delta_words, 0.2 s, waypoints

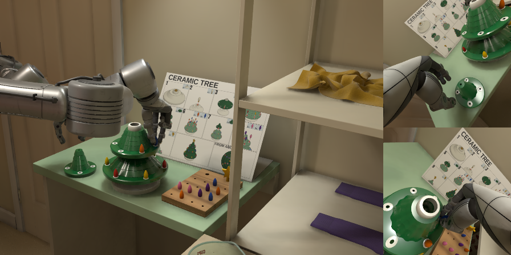R -95 503 1202, 4 99 -9, 41 7 91, 4, tips 16 36 134, 26 55 136, 7 58 135, -11 46 62. L -370 546 1294, 1 100 0, -82 1 -57, 44, tips 14 -21 134, 25 -81 135, 7 -81 136, -11 -44 71. Base. Camera 655, 1 36 93, 100 -2 0

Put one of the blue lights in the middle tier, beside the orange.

R right 0 close 2t499500500r500500500 L right 0t500500500i500500500m500500500r500500500 B500500500
